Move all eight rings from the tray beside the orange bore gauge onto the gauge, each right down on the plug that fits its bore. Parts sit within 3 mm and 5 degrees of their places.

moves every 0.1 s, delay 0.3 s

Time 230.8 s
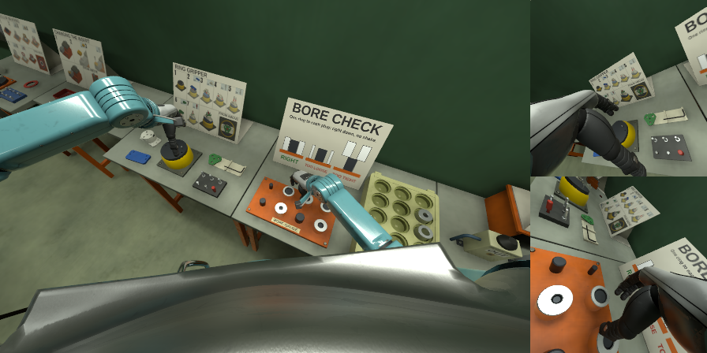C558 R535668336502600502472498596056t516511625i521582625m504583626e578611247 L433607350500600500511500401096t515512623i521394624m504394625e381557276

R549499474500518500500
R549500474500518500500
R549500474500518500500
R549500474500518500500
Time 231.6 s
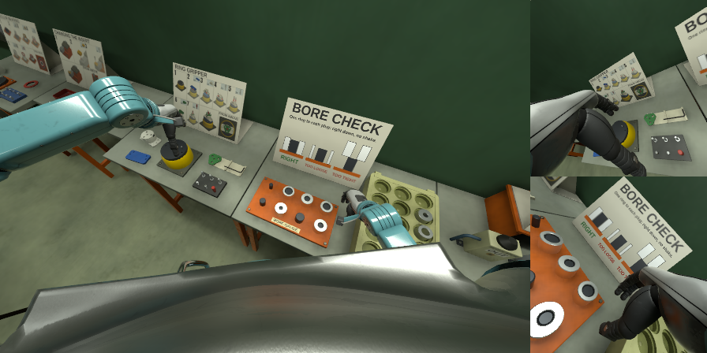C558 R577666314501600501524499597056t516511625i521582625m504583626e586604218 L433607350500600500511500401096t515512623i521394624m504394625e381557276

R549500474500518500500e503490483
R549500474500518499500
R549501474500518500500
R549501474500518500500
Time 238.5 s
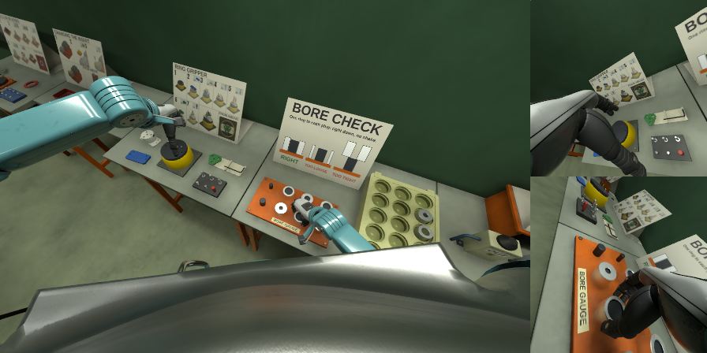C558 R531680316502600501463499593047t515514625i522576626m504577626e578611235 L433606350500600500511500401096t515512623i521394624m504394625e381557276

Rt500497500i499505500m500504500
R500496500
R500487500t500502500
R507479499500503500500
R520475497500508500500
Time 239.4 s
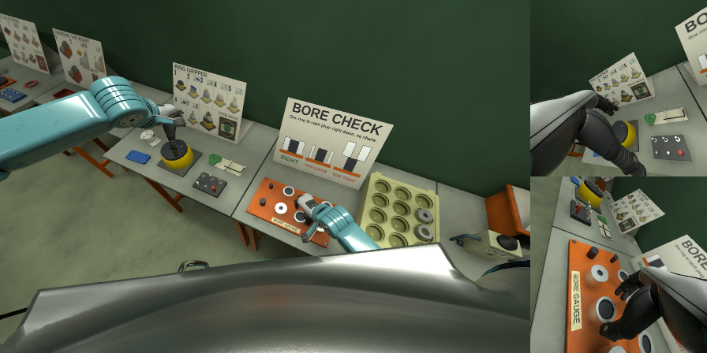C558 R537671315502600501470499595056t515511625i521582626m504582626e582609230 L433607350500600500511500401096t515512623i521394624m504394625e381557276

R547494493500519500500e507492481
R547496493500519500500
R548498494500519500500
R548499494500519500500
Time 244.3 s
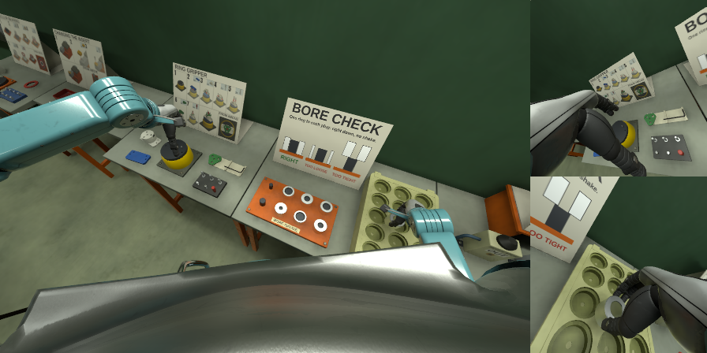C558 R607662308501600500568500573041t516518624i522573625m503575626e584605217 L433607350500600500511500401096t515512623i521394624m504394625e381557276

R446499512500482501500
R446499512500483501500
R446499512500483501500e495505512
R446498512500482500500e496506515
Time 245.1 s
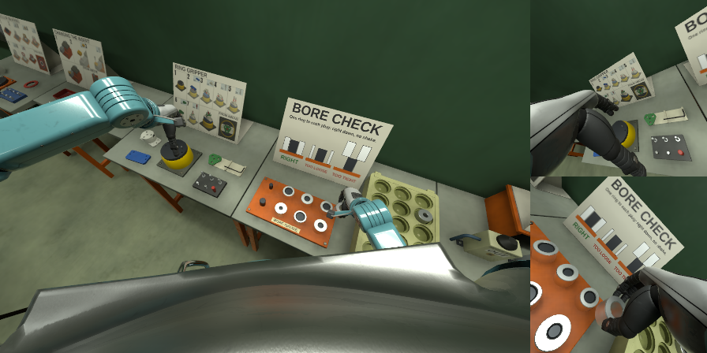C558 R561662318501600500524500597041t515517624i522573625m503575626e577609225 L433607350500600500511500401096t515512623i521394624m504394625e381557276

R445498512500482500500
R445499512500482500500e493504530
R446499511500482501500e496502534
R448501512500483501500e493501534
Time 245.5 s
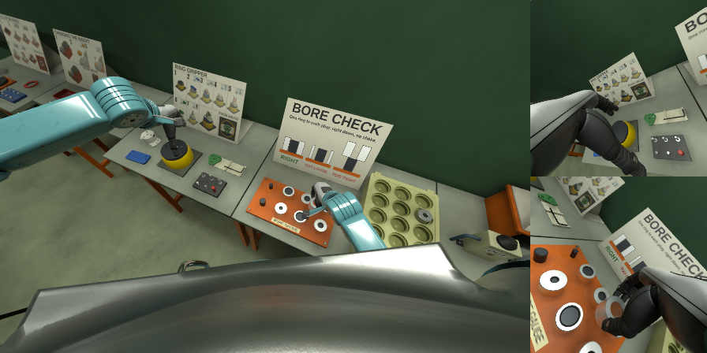C558 R538662323501600500499500600041t515517624i522573625m503575626e572612234 L433607350500600500511500401096t515512623i521394624m504394625e381557276

R447503512500483501500e491499538
R446507511500483501500e492497542
R449511511500483500500e489495541
R457512510500486500500e483495532
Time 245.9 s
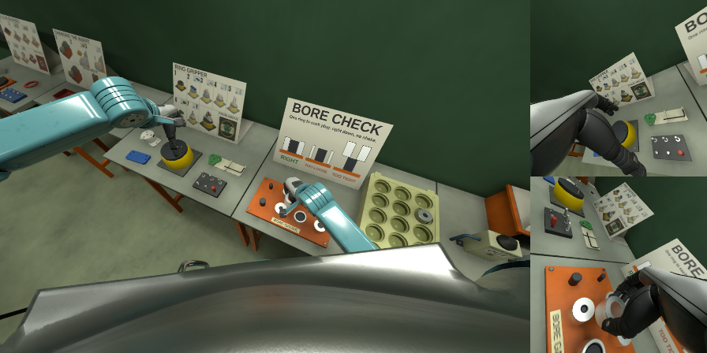C558 R515663328500600500473500596041t515517624i522573625m503575626e568613249 L433607350500600500511500401096t515512623i521394624m504394625e381557276

R467511508500489501500
R478508504500493501500
hold
R498500500
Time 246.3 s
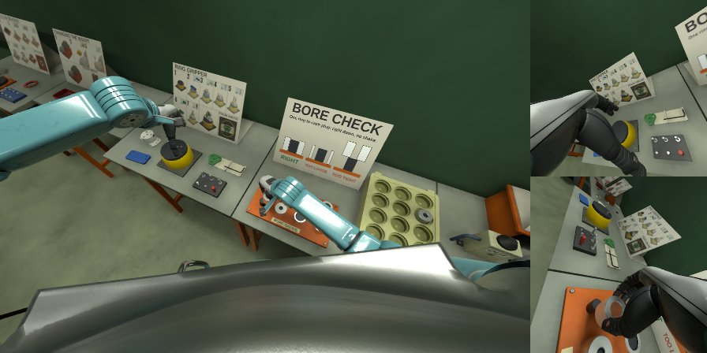C558 R497668332501600500454501589041t515517624i522573625m503575626e562611263 L433607350500600500511500401096t515512623i521394624m504394625e381557276

hold
hold
R498504499501500500500
R496509498501500499500
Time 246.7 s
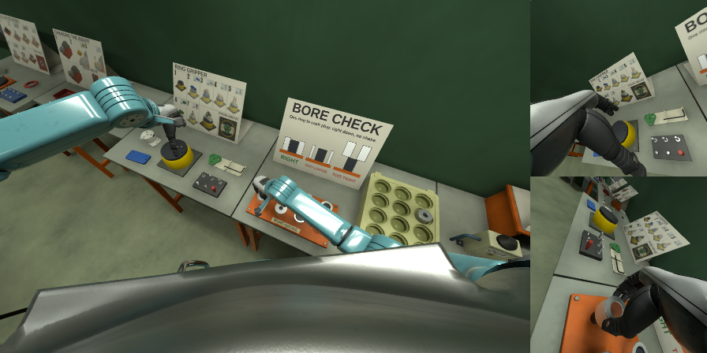C558 R495669333500600500452500588041t515517624i522573625m503575626e560611264 L433607350500600500511500401096t515512623i521394624m504394625e381557276

R496513498
R499515500
R500517500
R500517500t503531491i498480494m501487496
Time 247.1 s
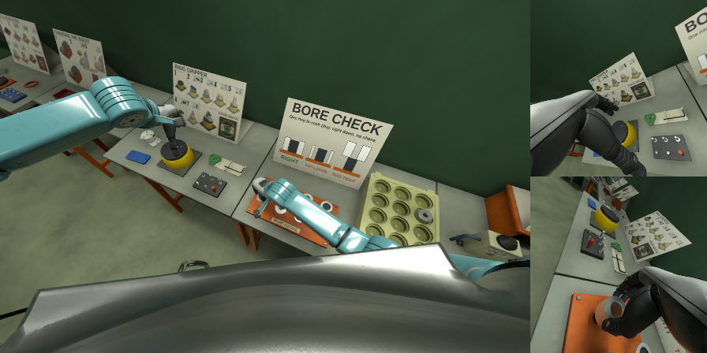C558 R494673332501600501452500588041t515517624i522573625m503575626e558611264 L433607350500600500511500401096t515512623i521394624m504394625e381557276

R499512499t501511499i499493499m501495499
R499506499t500499500i500501500m500501500
R500502499t500499500i501501500m500501500
R500501499t501499500i501502500m500502500
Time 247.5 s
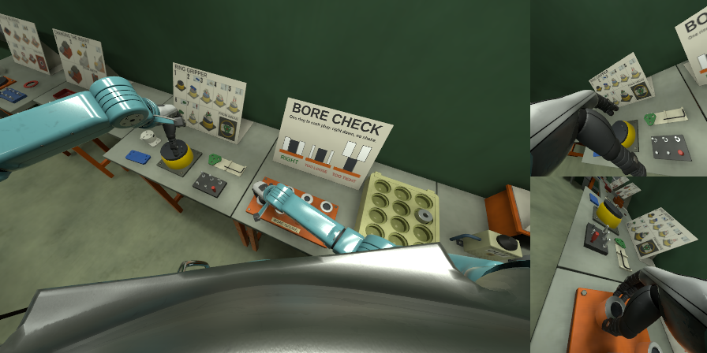C558 R494680333501600501452500588042t514517624i521573625m503575626e556611264 L433607350500600500511500401096t515512623i521394624m504394625e381557276

Rt501499500i500502500m500502500
Rt501495500i500505500m500505500
Rt501494499i499507500m500507499
Rt500496500m501504499
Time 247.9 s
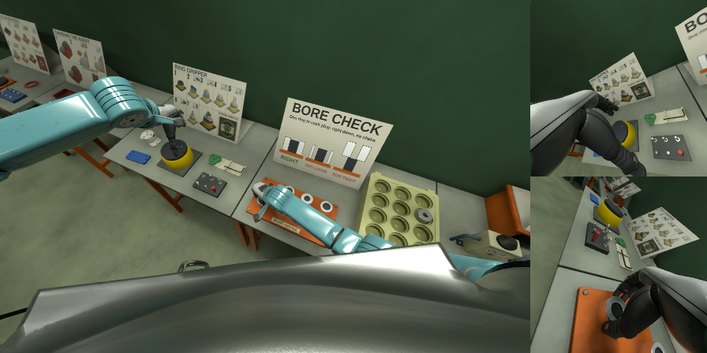C558 R494680333501600501452500588047t514514625i522576625m503578626e556611264 L433607350500600500511500401096t515512623i521394624m504394625e381557276

R500494500t500499500
R500485500t500501500m501499500
R510478499500502500500t500502500m500499500
R525475497500505500500
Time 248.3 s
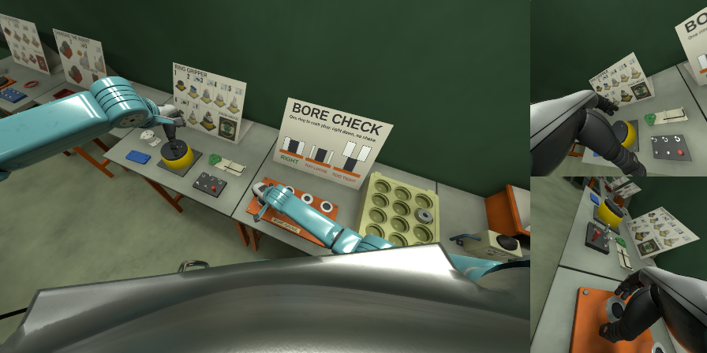C558 R494680333501600501452500588058t515509624i521582625m504583625e556611264 L433607350500600500511500401096t515512623i521394624m504394625e381557276

R540478495500508500500
R550483495500510500500
R555489494500511500500e538497481
R556493494500511500500e538495481
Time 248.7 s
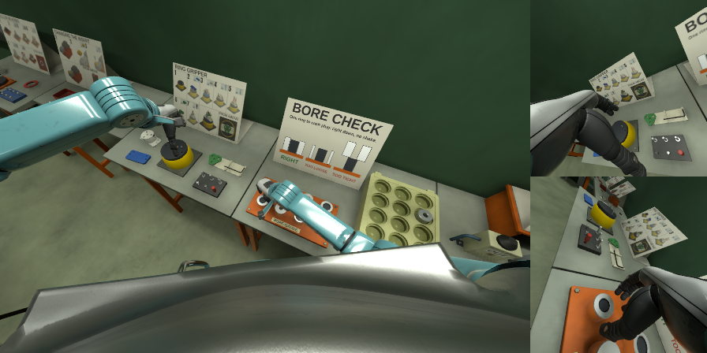C558 R503670332501600501457499591056t515511624i521582625m504582625e565612259 L433607350500600500511500401096t515512623i521394624m504394625e381557276

R557496494500512500500e535493480
R557498494499512500500
R556499494499511500500
R556500494500511500500
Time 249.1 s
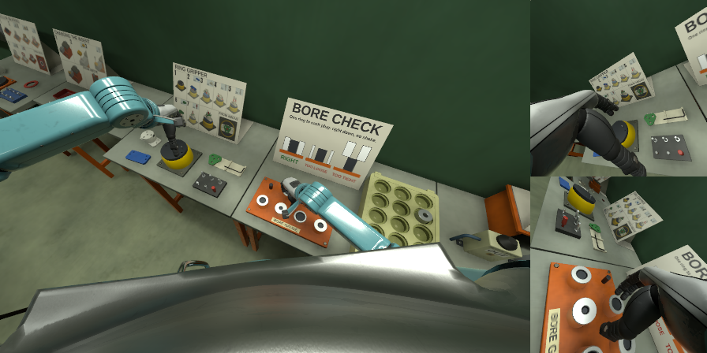C558 R526666329501600501473499596056t515511624i521582625m504582625e581610251 L433607350500600500511500401096t515512623i521394624m504394625e381557276

R557500494500512499500
R557500494500512499500
R557501494500512500500
R557501494500512500500
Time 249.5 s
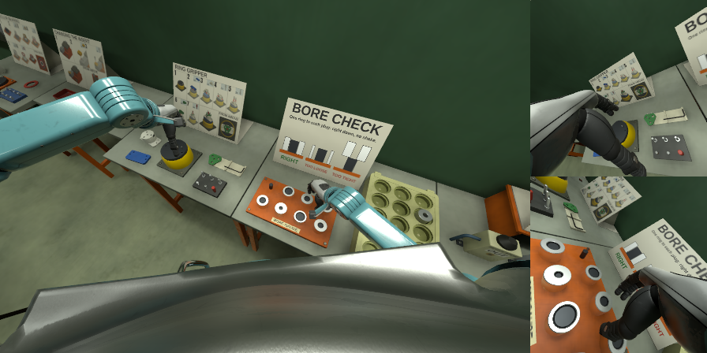C558 R550666326501600500489500599056t515511624i521582625m504582625e593605243 L433607350500600500511500401096t515512623i521394624m504394625e381557276

R557500494500511500500
R556500494500511500500
R556500494500512500500e520482490
R557500494500512499500
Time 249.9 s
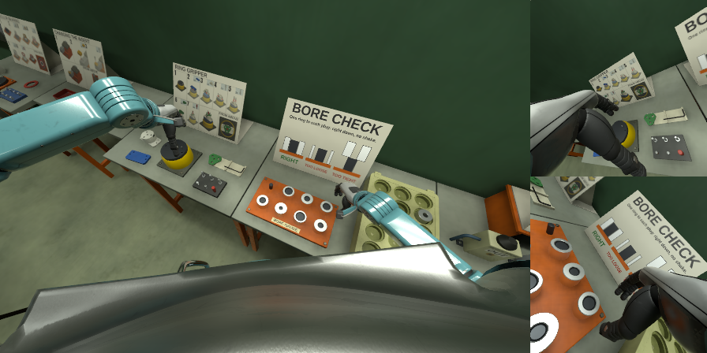C558 R574666324500600500506500600056t515511624i521582625m504582625e603598236 L433607350500600500511500401096t515512623i521394624m504394625e381557276

R557500494500512499500
R557501494500512500500
R557500494500511500500
R557500494500511500500
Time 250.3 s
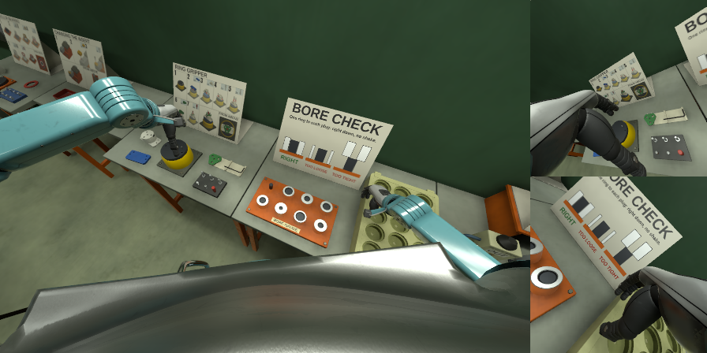C558 R598666321501600500523500597056t515511624i521582625m504582625e610591232 L433607350500600500511500401096t515512623i521394624m504394625e381557276

R557500494500512500500
R556501494500512500500
R556503494500511499500
R555504494500511499500
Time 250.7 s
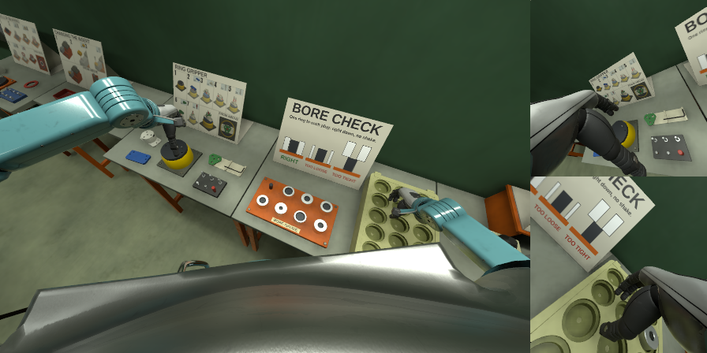C558 R622666319500600500539500592056t515511624i521582625m504582625e616585231 L433607350500600500511500401096t515512623i521394624m504394625e381557276

R548505495500510500500
R537506496500508500500
R523504498500505499500
R510502499
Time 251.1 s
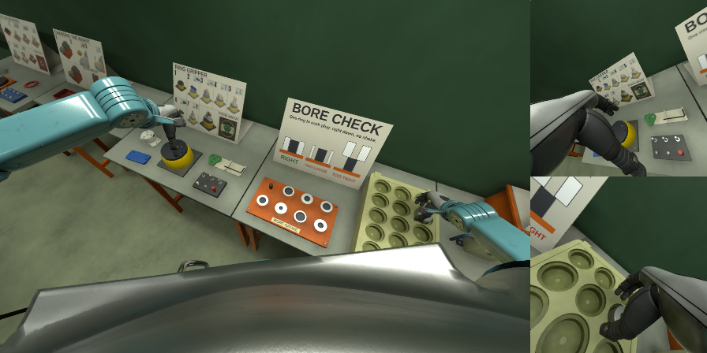C558 R644668316500600500553500585056t515511624i521582625m504582625e619582235 L433607350500600500511500401096t515512623i521394624m504394625e381557276

hold
hold
R500501499
R500506498
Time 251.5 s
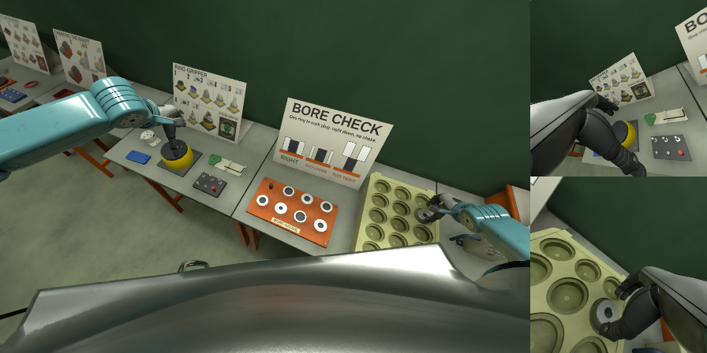C558 R650669316500600500557500582056t515511624i521582625m504582625e619581237 L433607350500600500511500401096t515512623i521394624m504394625e381557276

R499511498t500503500i500497500m500497500
R499512499t500505500i500495500m500495500
R500510500i500495500m500495500
R500508500t500504500i500495500m500495500
R500506500t500504500i500495500m500495500
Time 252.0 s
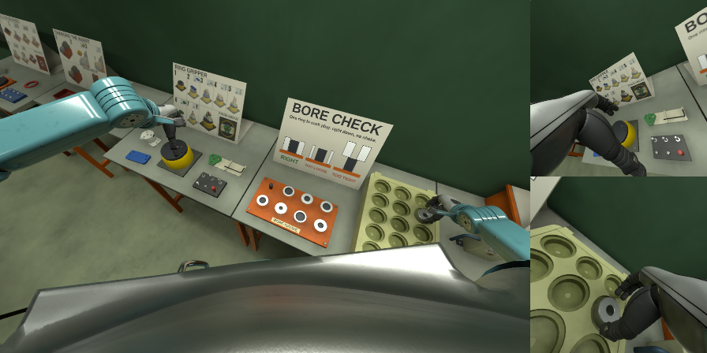C558 R650672315500600500557500582053t515512624i521581625m504581625e618584238 L433607350500600500511500401096t515512623i521394624m504394625e381557276

Rt500506500m500498500
Rt501521496i500488498m500494499
Rt503535490i499478495m500489497
Rt503539487i499475493m501487496
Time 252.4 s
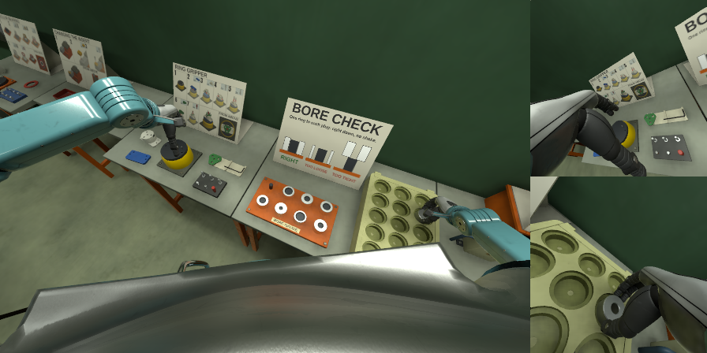C558 R650675315500600500557499582046t515516625i521576626m504576625e617585239 L433607350500600500511500401096t515512623i521394624m504394625e381557276

Rt503539486i499472492m501484495
R500499500
R500495500t503539486
R501487500
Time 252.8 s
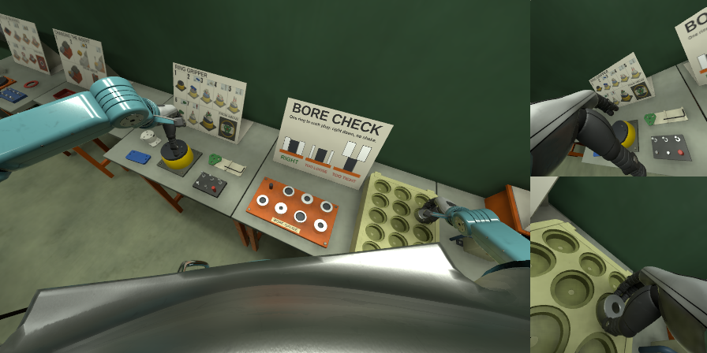C558 R650675315500600500557499582042t516519624i522576625m504576625e617585239 L433607350500600500511500401096t515512623i521394624m504394625e381557276

R501477501e512483493
R492472503500498500500
R477471506500495500500
R462477510500492501500
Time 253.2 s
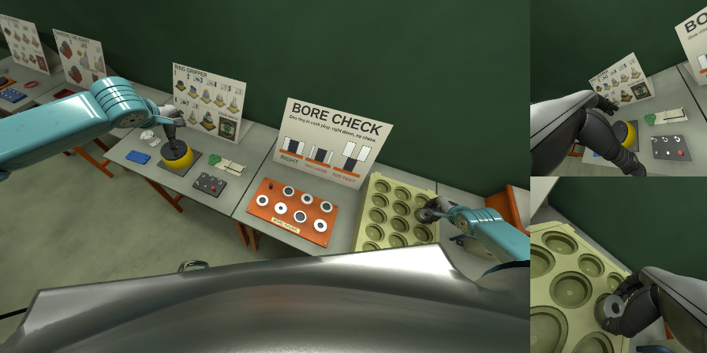C558 R650670315500600500557500582042t515519624i522575625m504576625e619582237 L433607350500600500511500401096t515512623i521394624m504394625e381557276

R452488512500489501500
R447496513500488500500
R446499514500487500500
R447498514500487500500
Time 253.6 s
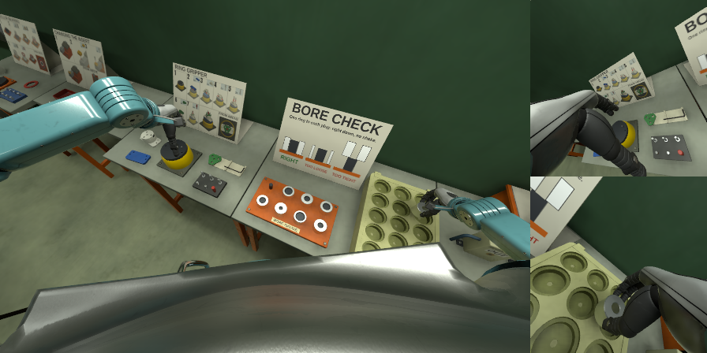C558 R636662318500600500547500588042t515519624i522575625m504576625e621579233 L433607350500600500511500401096t515512623i521394624m504394625e381557276

R447499513500488500500
R446499513500488501500t505540486
R446499513500487501500
R446498514500487500500
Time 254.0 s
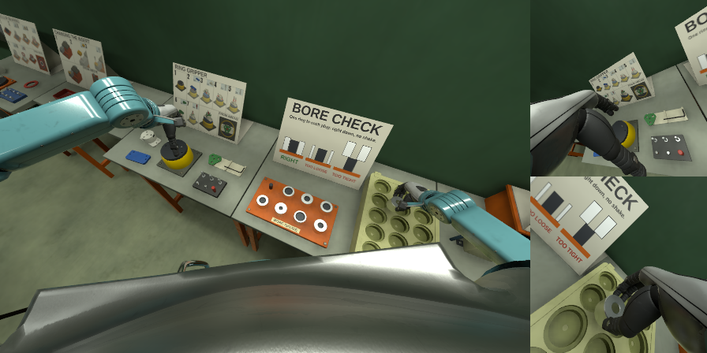C558 R614662324501600500531500595042t515519624i522575625m504576625e617584235 L433607350500600500511500401096t515512623i521394624m504394625e381557276

R446498513500488500500
R446498513500488501500
R447498513501487501500
R447498514501487500500
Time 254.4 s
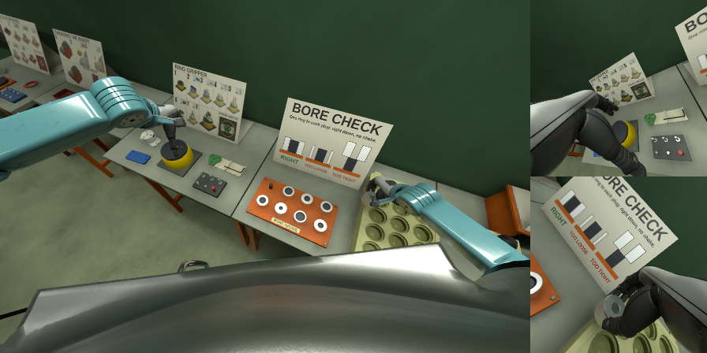C558 R591662330501600500513500599042t515519625i522575625m504576625e611591240 L433607350500600500511500401096t515512623i521394624m504394625e381557276

R446499513500488500500
R446498513500488501500
R447498513500488501500e479511524
R447498513500488500500e478510526
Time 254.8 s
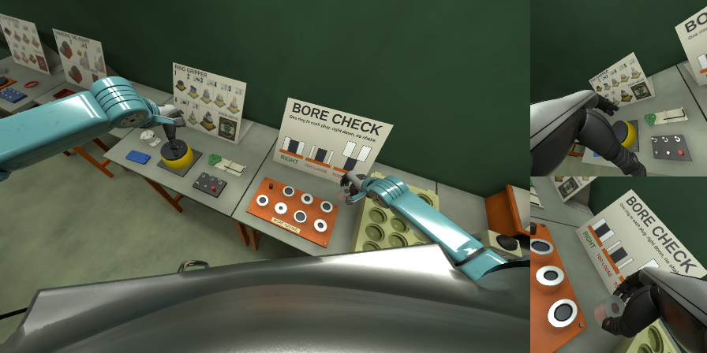C558 R569662335501600500495500600042t515519625i522575625m504576625e603598248 L433607350500600500511500401096t515512623i521394624m504394625e381557276

R447498513500488500500
R446499513500487501500
R446499513500487501500t506540486
R447500513500488500500
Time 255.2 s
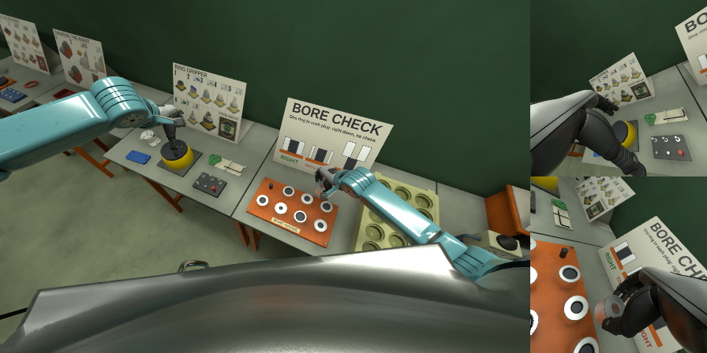C558 R547662341501600500478500598042t515519625i522575625m504576625e594602258 L433607350500600500511500401096t515512623i521394624m504394625e381557276

R447503513501488500500
R448507513501488500500
R450511512500489501500
R457512510500490501500
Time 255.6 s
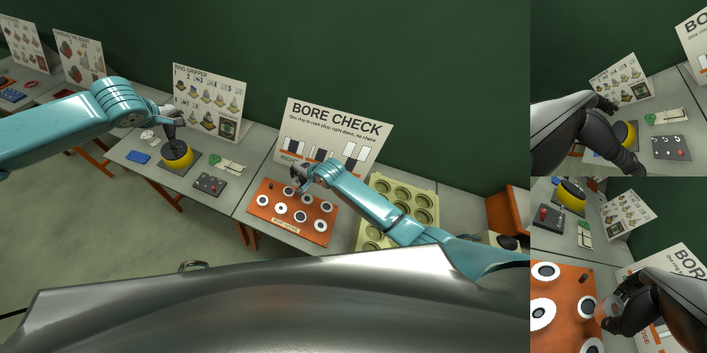C558 R524663346500600500461500592042t517518625i522575625m504575625e580605269 L433607350500600500511500401096t515512623i521394624m504394625e381557276

R466511508500492500500
R479508505501495500500
R491503502t502540486
hold
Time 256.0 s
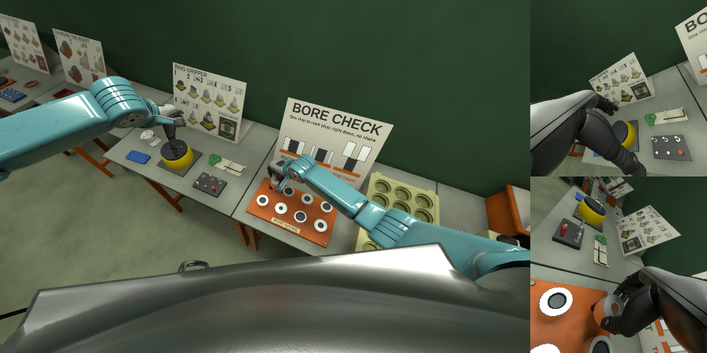C558 R506669351501600499447501585042t517518625i522575625m504575625e566604278 L433607350500600500511500401096t515512623i521394624m504394625e381557276

hold
hold
R500503501
R501507503
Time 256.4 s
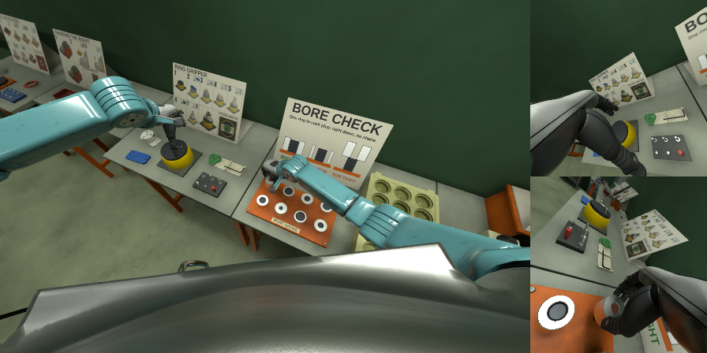C558 R504670352500600500446500584042t517518625i522575625m504575625e564604279 L433607350500600500511500401096t515512623i521394624m504394625e381557276

R501512503
R500514501
R499516500
R500516500t502531491i498479495m501489497
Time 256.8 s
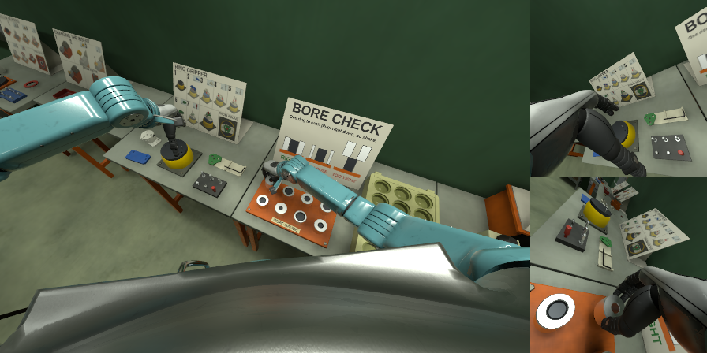C558 R504673352500600500446500584042t516518625i522575625m504575625e562604280 L433607350500600500511500401096t515512623i521394624m504394625e381557276

R500512500t500511498i499493499m500496499
R500507500t500499500i500501500m500501500
Rt500499500m500501500
Rt500499500i500502500m500502500
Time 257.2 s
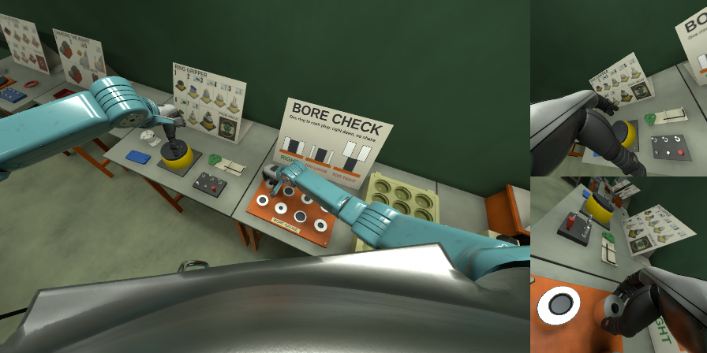C558 R504680352500600500446500584043t516518625i522575626m504576625e559603280 L433607350500600500511500401096t515512623i521394624m504394625e381557276

Rt500499500i500502500m500502500
Rt500495500i500506500m500506500
Rt499493500i500507500m500507500
Rt499496500i499504500m500504500
Rt499499500i499500500
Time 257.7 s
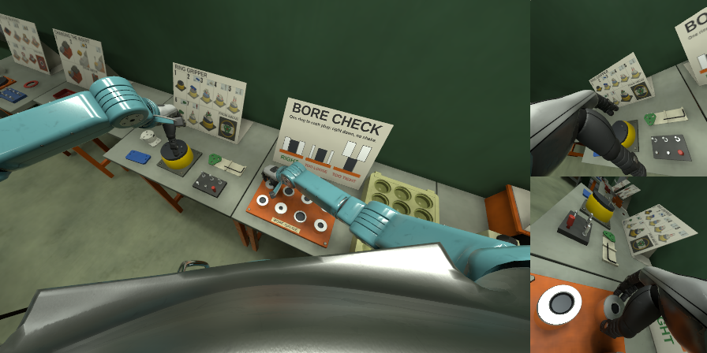C558 R504680352500600500446500584050t516514625i522579626m504579625e558603280 L433607350500600500511500401096t515512623i521394624m504394625e381557276

Rt499501500m500499500
R500501500
Rt500501500
R500500500
hold
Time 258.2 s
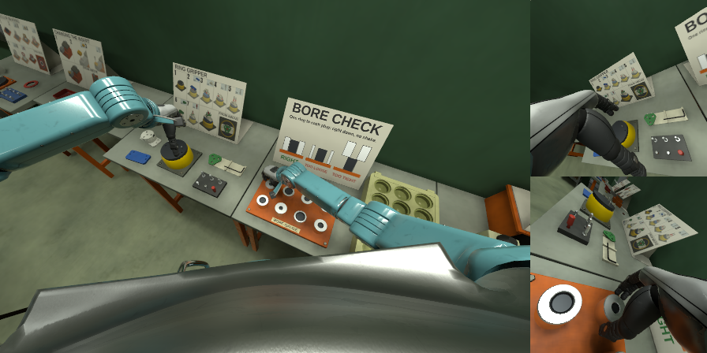C558 R504680352500600500446500584057t515510625i521582626m504583625e558603280 L433607350500600500511500401096t515512623i521394624m504394625e381557276

hold
R500492500
R500483499
R499470498
R498461496
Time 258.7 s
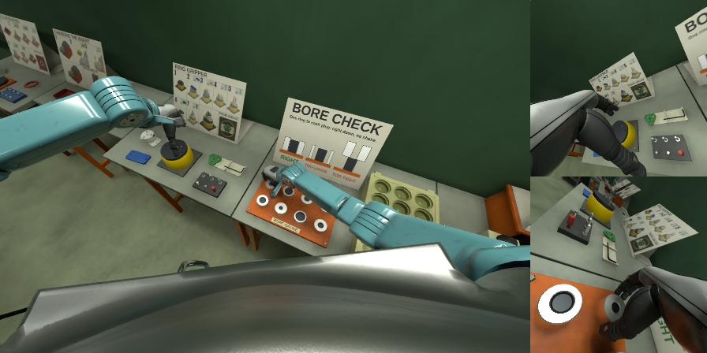C558 R504679352500600500446500584057t515511625i521582626m504582625e559603280 L433607350500600500511500401096t515512623i521394624m504394625e381557276

R496456492
R494458486499500500500e515500497
R493465485
R494474488
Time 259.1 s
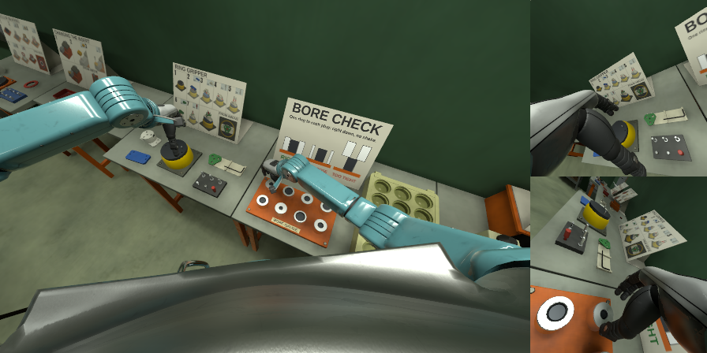C558 R503664351500600501446499584057t515511625i521582626m504582625e565604278 L433607350500600500511500401096t515512623i521394624m504394625e381557276

R496486493
hold
hold
hold
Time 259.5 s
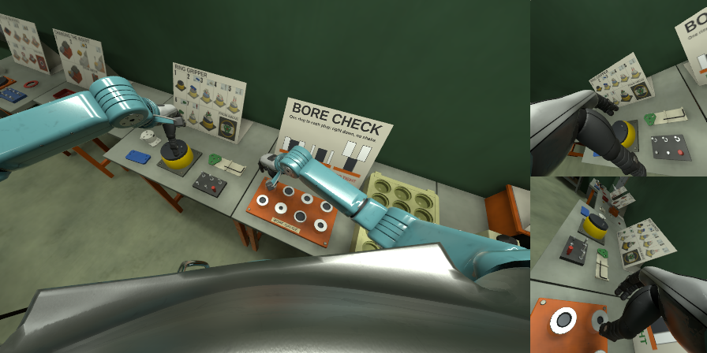C558 R501653346500600500446500584057t515511625i521582626m504582625e568604277 L433606350500600500511500401096t515512623i521394624m504394625e381557276

hold
hold
hold
R499500501
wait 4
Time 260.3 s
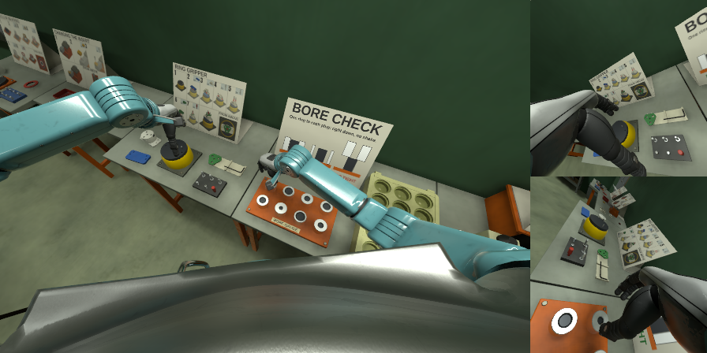C558 R501653346500600500446500584057t515511625i521582626m504582625e568604277 L433606350500600500511500401096t515512623i521394624m504394625e381557276

hold
hold
hold
hold
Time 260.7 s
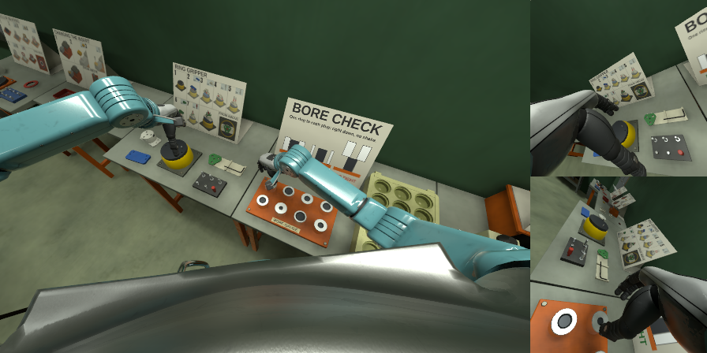C558 R501653346500600500446500584057t515511625i521582626m504582625e568604277 L433606350500600500511500401096t515512623i521394624m504394625e381557276

hold
hold
hold
hold
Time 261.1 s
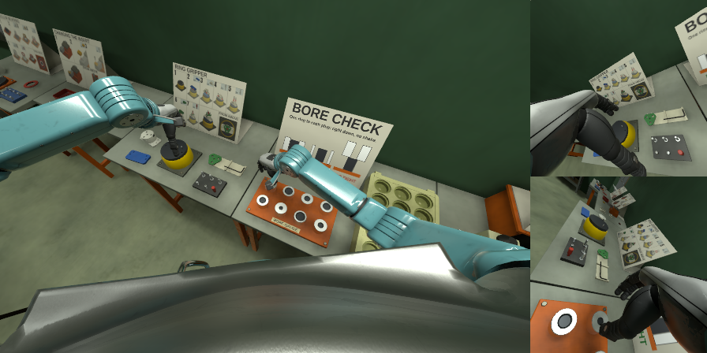C558 R501653346500600500446500584057t515511625i521582626m504582625e568604277 L433607350500600500511500401096t515512623i521394624m504394625e381557276

done
